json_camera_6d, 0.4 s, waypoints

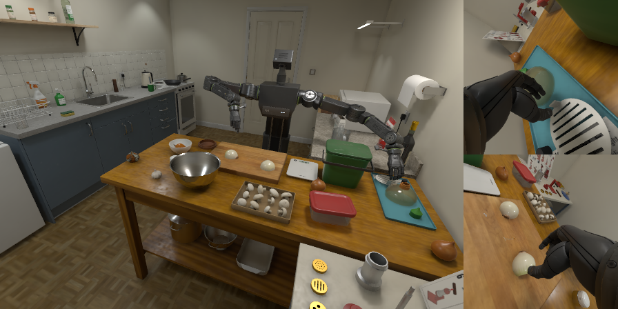R 33 -152 1395, -3 89 45, 16 45 -88, 26, tips 13 13 105, 12 65 105, 5 36 62, -9 34 55, -18 32 50. L 860 118 1207, 16 91 38, 37 -41 83, 28, tips 13 -19 104, 18 -59 105, 3 -60 105, -11 -60 102, -24 -61 92. Base. Camera 693, 3 -89 -46
{"right": {"position": [0.033, -0.152, 1.395], "rotation": [0.986, -0.045, 0.160, 0.163, 0.451, -0.878], "gripper": 0.026, "thumb": [0.013, 0.013, 0.105], "index": [0.012, 0.065, 0.105], "middle": [0.005, 0.036, 0.062], "ring": [-0.009, 0.034, 0.055], "little": [-0.018, 0.032, 0.050]}, "left": {"position": [0.860, 0.118, 1.207], "rotation": [-0.915, -0.013, 0.404, 0.373, -0.411, 0.832], "gripper": 0.028, "thumb": [0.013, -0.019, 0.104], "index": [0.018, -0.059, 0.105], "middle": [0.003, -0.060, 0.105], "ring": [-0.011, -0.060, 0.102], "little": [-0.024, -0.061, 0.092]}, "base": [0.000, 0.000, 0.000]}

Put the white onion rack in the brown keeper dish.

{"right": {"position": [0.033, -0.152, 1.395], "rotation": [0.986, -0.045, 0.160, 0.163, 0.451, -0.878], "gripper": 0.025, "thumb": [0.013, 0.012, 0.104], "index": [0.012, 0.065, 0.105], "middle": [0.006, 0.036, 0.063], "ring": [-0.009, 0.034, 0.055], "little": [-0.018, 0.033, 0.050]}, "left": {"position": [0.858, 0.142, 1.220], "rotation": [-0.913, -0.007, 0.407, 0.374, -0.412, 0.831], "gripper": 0.014, "thumb": [0.013, -0.025, 0.105], "index": [0.018, -0.051, 0.105], "middle": [0.003, -0.051, 0.105], "ring": [-0.011, -0.051, 0.102], "little": [-0.023, -0.053, 0.092]}, "base": [0.000, 0.000, 0.000]}
